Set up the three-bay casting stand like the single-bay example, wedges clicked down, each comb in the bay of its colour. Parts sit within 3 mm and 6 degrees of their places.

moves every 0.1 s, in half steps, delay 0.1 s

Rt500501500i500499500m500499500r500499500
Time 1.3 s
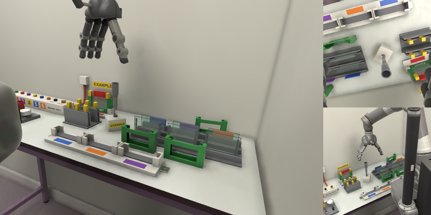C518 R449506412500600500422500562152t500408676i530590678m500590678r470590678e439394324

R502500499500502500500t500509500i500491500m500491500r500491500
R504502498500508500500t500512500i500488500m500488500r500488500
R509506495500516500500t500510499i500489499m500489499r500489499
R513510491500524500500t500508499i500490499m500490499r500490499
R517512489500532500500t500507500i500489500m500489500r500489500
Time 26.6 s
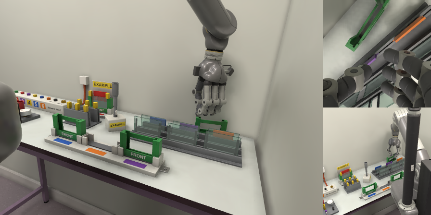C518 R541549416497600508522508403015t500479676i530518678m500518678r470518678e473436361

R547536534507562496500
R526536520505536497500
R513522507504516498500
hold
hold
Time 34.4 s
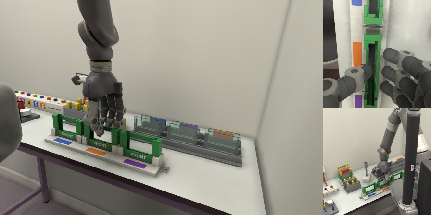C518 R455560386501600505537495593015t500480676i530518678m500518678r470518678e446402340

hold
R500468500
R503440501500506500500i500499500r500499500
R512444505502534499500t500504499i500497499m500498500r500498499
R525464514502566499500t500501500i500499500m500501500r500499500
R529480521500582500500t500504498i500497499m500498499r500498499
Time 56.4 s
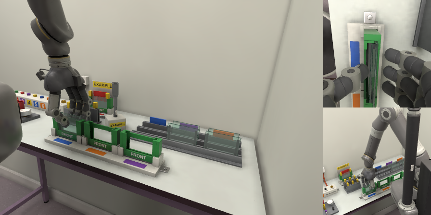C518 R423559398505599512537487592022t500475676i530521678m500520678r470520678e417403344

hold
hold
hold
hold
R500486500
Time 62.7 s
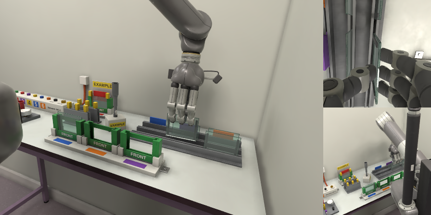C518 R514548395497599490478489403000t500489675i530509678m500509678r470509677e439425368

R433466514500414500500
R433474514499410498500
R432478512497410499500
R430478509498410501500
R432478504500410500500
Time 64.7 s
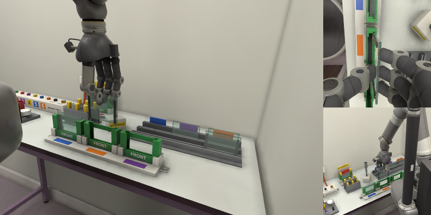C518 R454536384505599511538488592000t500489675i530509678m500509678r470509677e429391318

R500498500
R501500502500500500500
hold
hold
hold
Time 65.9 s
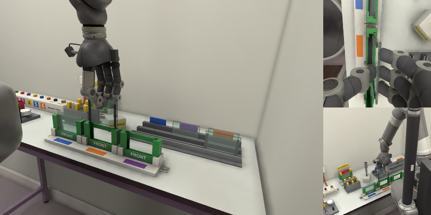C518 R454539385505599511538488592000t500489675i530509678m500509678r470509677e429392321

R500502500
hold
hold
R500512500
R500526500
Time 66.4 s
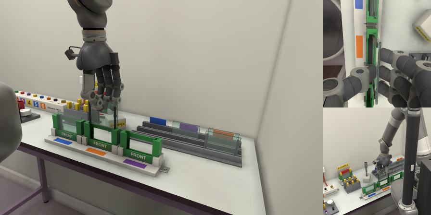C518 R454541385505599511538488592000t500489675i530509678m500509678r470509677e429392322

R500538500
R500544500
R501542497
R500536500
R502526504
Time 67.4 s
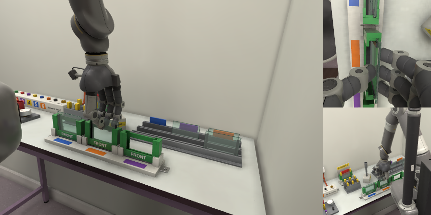C518 R455555386505599511538488592001t500486676i530510678m500510678r470510678e433399337

R503512505t500501499i500502500m500502500r500502500
R502510504t500499499i500504500m500504500r500504500
R499506498t500495498i500509500m500509500r500509500
R497502495t500494499r500507500
R497500495i500505500m500505500
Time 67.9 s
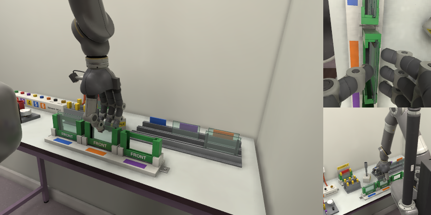C518 R455557386505599511538488592014t500480675i530518678m500518678r470518678e433400339

Rt500498500m500501500
hold
hold
R500468500
R504440500500506500500t500503500i500498500m500498500r500498500
R525446505500534500500t500503499r500499500
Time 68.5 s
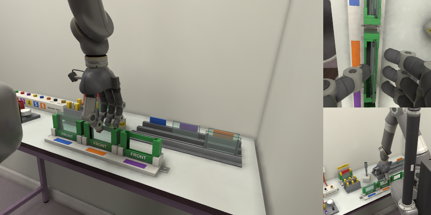C518 R454555386505599511538488592018t500478675i530519678m500519678r470519678e432399336

R549468515500564500500t500502500r500498500
R562486524500582500500t500504499i500498500m500498500r500498500
R566494522500588500500t500511496i500494498m500494498r500494498
R565498521500588500500t500501500i500499500m500499500r500499500
R566500522499586498500t500506498i500496499m500496499r500496499
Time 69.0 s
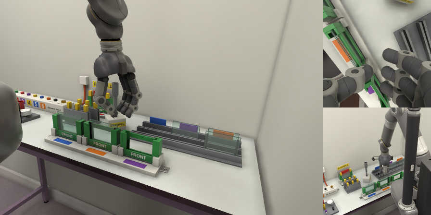C518 R469546390510599506587488547005t500486673i530515677m500514677r470515677e427400339

R566502522499586498500t500495502i500503501m500503501r500503501
R567504522500588500500t500495502m500503501
R566504520500588500500i500503501
R567506522501586497500r500501501
R566506522501586497500t500499501e497556564
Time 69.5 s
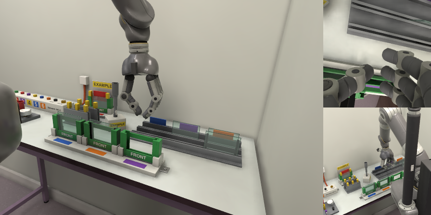C518 R488547396510599496593489466012t500481675i530517678m500517678r470517677e425411356

R565506521500586500500
R567506522500586500500
R569508521501588497500
R568508519501588497500
R566510520502586499500
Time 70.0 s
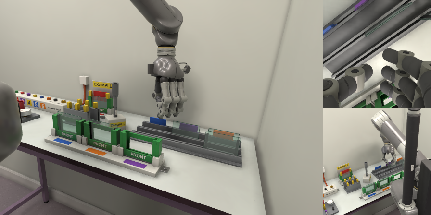C518 R506549402504599489536488407013t500481676i530517678m500517678r470517678e430429372

R566512520502584499500
R563514517500578500500
R545516513500560500500
R529516508502538499500
R513510503502518499500
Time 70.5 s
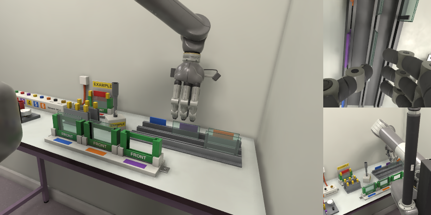C518 R521552406496599488471487405013t500481676i530517678m500517678r470517678e440443379

hold
hold
hold
R502510499502500499500
R502520499
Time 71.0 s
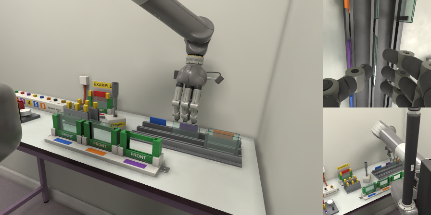C518 R522553406496599489463488408013t500481676i530517678m500517678r470517678e442445379

R501528497
R500530500
R500530500
R500526500
R500514500502500499500
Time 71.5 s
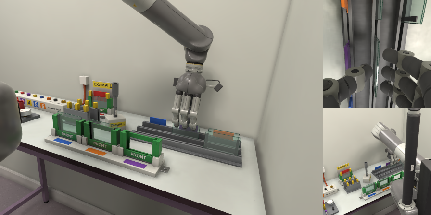C518 R522561406496599489463489408013t500481676i530517678m500517678r470517678e443449381

hold
hold
Rt500504500i500496500m500496500r500496500
Rt500505500r500495500
Rt500505500i500495500m500495500r500495500
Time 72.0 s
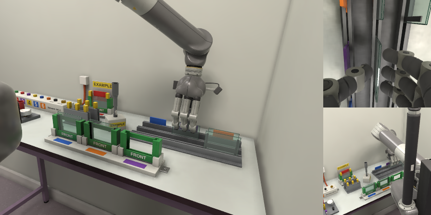C518 R522562406496599490463489408011t500481676i530516678m500516678r470516678e443450381

Rt500505500i500495500m500495500r500495500
Rt500505500i500495500m500495500r500495500
Rt500505500i500495500m500495500r500495500
Rt500503498i500499499m500499499r500498499
Rt500509495i500496498m500496498r500495497
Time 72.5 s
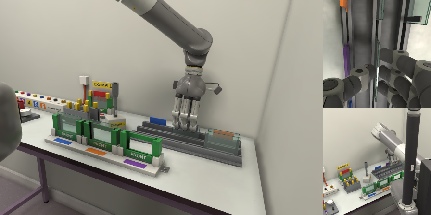C518 R522562406496599490463489408000t500487677i530510679m500510679r470510679e443450381

Rt500516492i500493496m500493496r500492496
Rt500516492i500492496r500492496
Rt500516493m500492497r500491497
Ri500492497
hold
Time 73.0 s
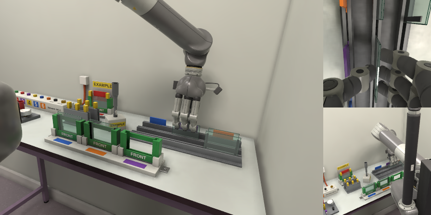C518 R522562406496599490463489408000t500488675i530510677m500509678r470509678e443450381

Rr500491496
hold
R500496500
R500474500
R500450500
R499438498
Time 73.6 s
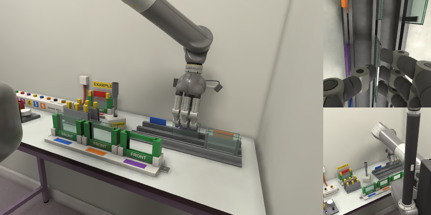C518 R523557406496599490463490408000t500488675i530510678m500509678r470509678e442446380

R499444498
R500466500
hold
R501500502
hold
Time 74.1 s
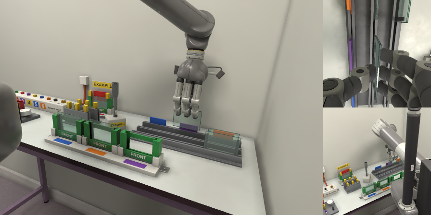C518 R522549406496599490463489408000t500488675i530510678m500509678r470509678e441442378

B499500500
B493500500
B486500500
B484500500
B490500500
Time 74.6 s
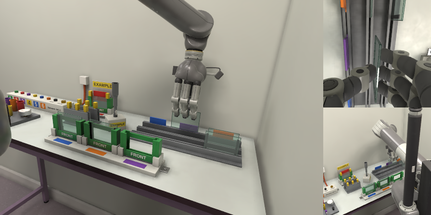C518 R520549403496599490463489408000t500488675i530510678m500509678r470509678e439442376

hold
hold
hold
hold
hold
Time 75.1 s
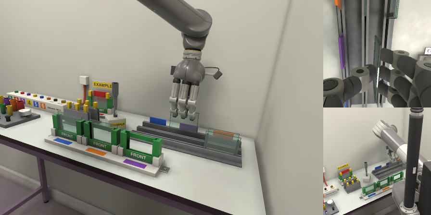C518 R519549402496599490463489408000t500488675i530510678m500509678r470509678e438442374

hold
hold
hold
R489484501500486500500
R474470502500468500500
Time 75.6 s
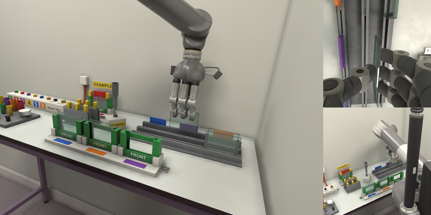C518 R518548402496599490467489406000t500488675i530510678m500509678r470509678e437441373

R450464503500442500500
R431468502500420500500
R423472504500408500500
R423476504497406499500
R423480499497406499500
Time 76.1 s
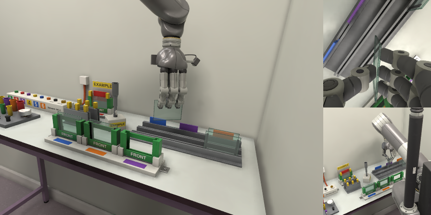C518 R503540403504599490531490406000t500488675i530510678m500509678r470509678e427427366

R424482496498406501500
R425482489498404501500
R428482483500406500500
R430480478500406500500
R432480472498406501500
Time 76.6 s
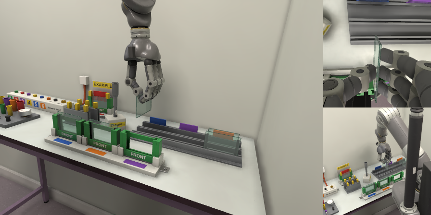C518 R482535400511599497594488468000t500488675i530510678m500509678r470509678e418409349

R435482466498406501500
R437482461500406500500
R440484457500406500500
R439488452498406501500
R442500453498408501500
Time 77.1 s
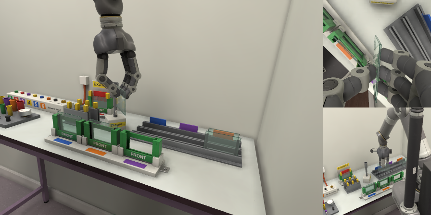C518 R464531390510599508582487556000t500488675i530510678m500509678r470509678e421395325

R445514459500414500500
R461528468500438500500
R480536483498466501500
R493526495
R497510499498498501500
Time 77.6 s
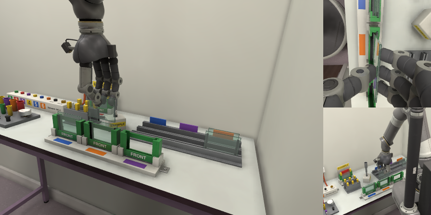C518 R453537382505599512537487592000t500488675i530510678m500509678r470509678e424392316

hold
hold
R504510500501500506500
R505520502501498511500
R505520502500498509500
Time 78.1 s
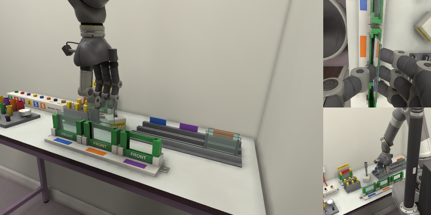C518 R454539382501599512537489592000t500488675i530510678m500509678r470509678e426393320

R503514501
R500506500
R501504497
R500508500499500494500
R496512502498500492500
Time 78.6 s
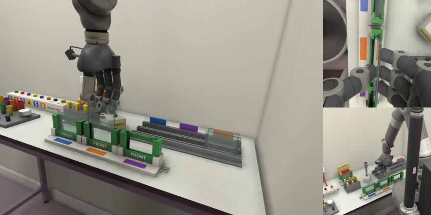C518 R454542382500599511537489592000t500488675i530510678m500509678r470509678e427394322

R494510501497500495500
hold
hold
hold
R501514502e497506515
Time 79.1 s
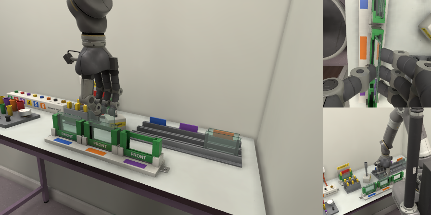C518 R453544382503599510536489593000t500488675i530510678m500509678r470509678e425394324

R502528504e499512530
R501530506e505514531
R502524508e507512526
R505516509e507510519
R505510509t500512494i500493497m500494497r500494497e505508513
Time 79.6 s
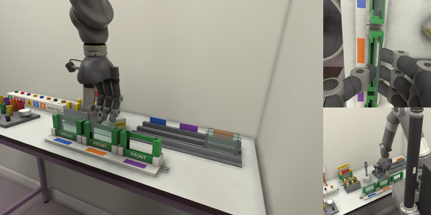C518 R454550384503599510536490593000t500488675i530510678m500509678r470509678e426398332

R505504509t500504498i500498499m500498499r500498499e502504508
R504502507t500499500i500501500m500501500r500501500e503502505
R504504507t500498500i500502500m500502500r500502500e503504505
R503506505t500499500i500501500m500501500r500501500e502504508
R502512504t500499500i500502500m500502500r500502500e504506512
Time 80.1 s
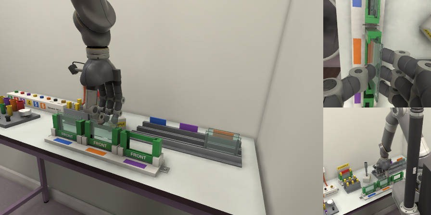C518 R455552386503599510536490593003t500485676i530512678m500511678r470511678e427399334

R502518504t500497500i500504500m500504500r500505500e506508515
R499522503t500493500i500507500m500507500r500508500e508510516
R499524503t500494499e510512520
R500526500t500495499e510512520
R499522498t500495499i500504500m500504500r500504500e510510515
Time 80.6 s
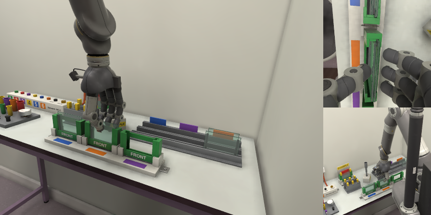C518 R455558386503599510536490593017t500477676i530518678m500518678r470518678e429402339

R498512492t500498500e505504504
R497502490t500501500i500502500e501498497
R497498495e500496496
Re501498497
hold
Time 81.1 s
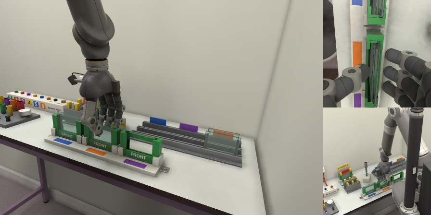C518 R454559385503599510536489593021t500477675i530521678m500521678r470521678e429402339

hold
hold
R500486500
R500472500
R499454498
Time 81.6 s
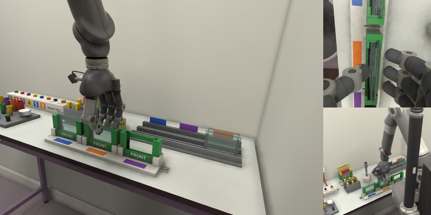C518 R454557385503599510536489593020t500477675i530521678m500521678r470521678e429402338

R506444499500506500500t500503500i500496500m500496500r500496500
R536452500500534500500t500502500i500499500m500499500r500498500
R567468499500564500500t500507498i500496499m500497499r500496499
R586482501500582500500t500501500i500499500m500499500r500499500
R590492501500588500500t500506498i500496499m500496499r500496499e489520539
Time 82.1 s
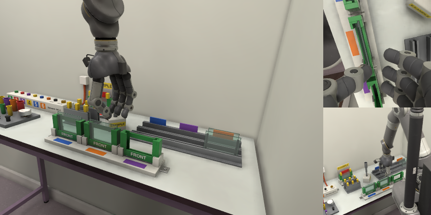C518 R467545385507599508571489569014t500481675i530518677m500518677r470518678e425398331

R591498498499588498500t500500501i500499500m500499500r500499500
R589500499499588498500t500503500i500498500m500499500r500498500
R592502500500588500500t500497502i500502501m500502501r500501501
R592502500500586500500t500504499i500498500m500498500r500497500
R591504498499588498500t500498501i500501501m500500501r500501501
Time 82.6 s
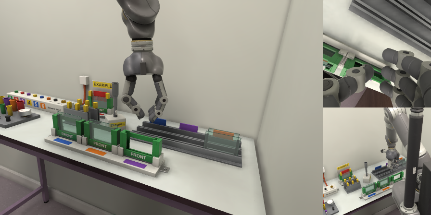C518 R492545384510600500599490491011t500482675i530517678m500517678r470516678e425407347

R591504498499588498500r500501500
R591504498499586498500i500501500
R592504500500588500500
R592506500500588500500
R593506497499586498500
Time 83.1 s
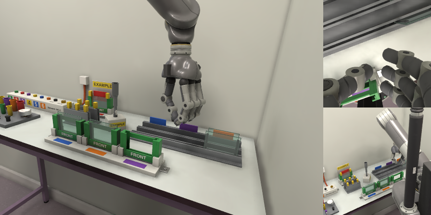C518 R515546383506599492565490424013t500481676i530517678m500517678r470517678e431421361

R593508497499586498500
R591508498500588500500
R590512496500586500500
R584514497502580499500
R563516497502560499500
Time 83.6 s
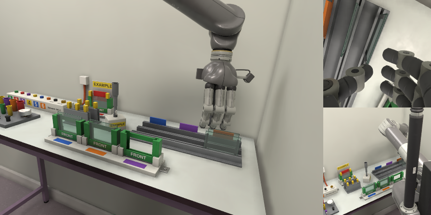C518 R540549383497599488487488402013t500481676i530517678m500517678r470517678e450443371

R539514498502538499500
R518508500501518497500
hold
hold
hold
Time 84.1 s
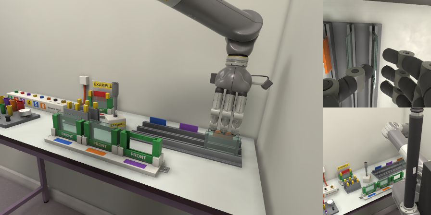C518 R548551382495599490463489408013t500481676i530517678m500517678r470517678e459452371

R501510497
R501520497
R499528498e502522508
R500532500
R500530500
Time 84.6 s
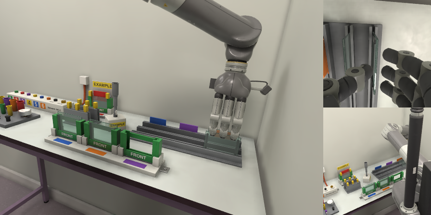C518 R548557382495599490463489408013t500481676i530517678m500517678r470517678e459455372

R500524500
R500512500
R500504500
hold
Rt500504500i500496500m500495500r500496500
Rt500505500m500494500r500495500
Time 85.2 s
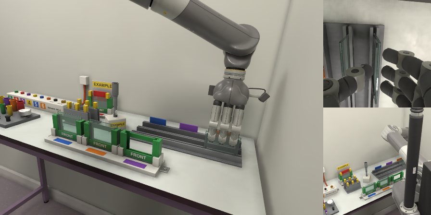C518 R548560382496599490463489408013t500481676i530517678m500517678r470517678e460457373

Rt500505500i500495500m500494499r500495500
Rt500505500i500495500m500494499r500495500
Rt500505500i500495500m500495500r500495500
Rt500501500i500495500m500499500r500495500
Rt500504498i500499499m500498499r500498499
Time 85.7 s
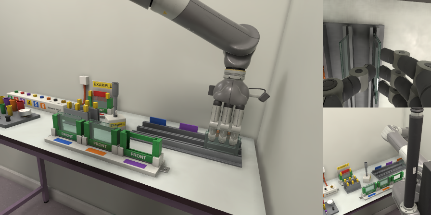C518 R548560382496599490463489408000t500487676i530511678m500510678r470510678e460457373

Rt500512494i500496497m500494497r500495497
Rt500520490i500492496m500490496r500492496
Rt500520490i500491496m500490496r500491496
Ri500490496m500489495r500490495
hold
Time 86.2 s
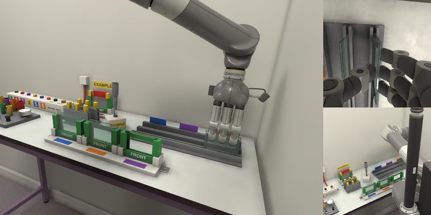C518 R548560382496599490463489408000t500488675i530510677m500509678r470509678e460457373

hold
R500488500r500491496
R500474500
R500462500
R496454500500494500500
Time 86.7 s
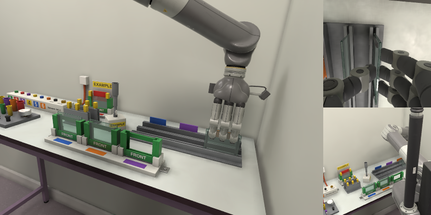C518 R548558382496599490463489408000t500488675i530509677m500509678r470509677e460456372

R478454496500470500500
R458454492500442500500
R444458491498422501500
R439466491498414501500
R438472489500410500500
